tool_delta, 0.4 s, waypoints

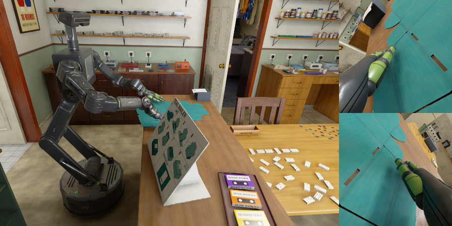R -10 676 1117, 13 98 -15, 96 -9 28, 29, tips 56 104 74, 27 143 97, 5 153 102, -18 145 97, -39 120 89. L -123 680 1522, 5 98 19, -96 10 -26, 29, tips 55 -104 74, 26 -143 98, 4 -153 102, -17 -144 98, -39 -120 89. Base. Camera 1538, 1 44 90, 100 -3 0

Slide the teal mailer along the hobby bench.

R501499505500500500499t500500500m499500500r500500501l499502497 L501502504498500500499t500500500i502498497m501500501r500500500l499497496 B500500500
